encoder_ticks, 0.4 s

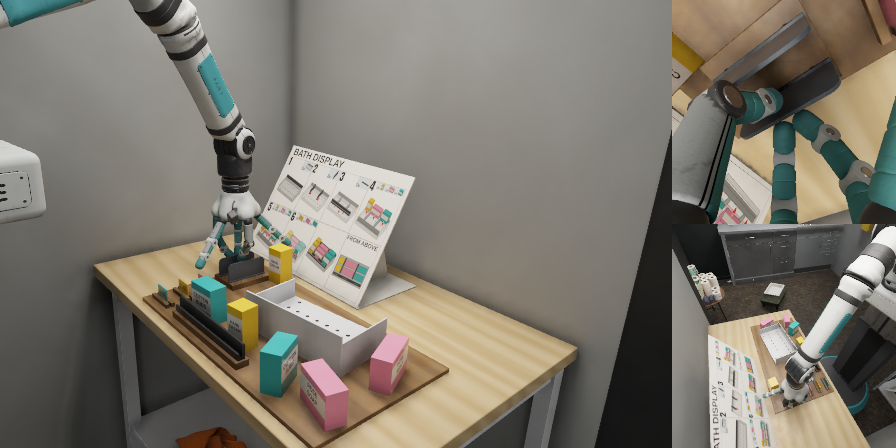R joints -13 60 86 -1 34 -71, 631 128 65, 0 -1 -100, 10 99 -1, 14, tips 0 -15 147, 113 -37 129, 9 12 146, -8 12 146, -113 -37 129. Torso joints 885. Base. Camera -63 -767 518, 72 62 -32, 67 -74 4
1902,2735,3026,2038,2430,1245,14,0,-15,147,113,-37,129,9,12,146,-8,12,146,-113,-37,129,885,0,0,2048

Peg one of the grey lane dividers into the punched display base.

1902,2742,3024,2037,2424,1245,12,0,-13,147,113,-37,129,8,11,146,-7,11,146,-114,-37,128,885,0,0,2048
